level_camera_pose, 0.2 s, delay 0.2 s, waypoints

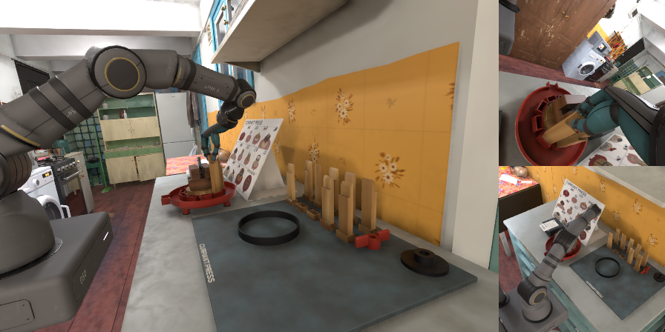R -127 116 738, -9 100 5, -84 -10 54, 3, tips 12 32 104, 18 48 105, 4 48 105. Base. Camera 282, -2 20 98, 100 8 0
R468529435491600505416490554003t500500500i500500500m500500500 B500500500

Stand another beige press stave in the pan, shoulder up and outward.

R468529435491600503416491554000t501511497i499492497m500495499
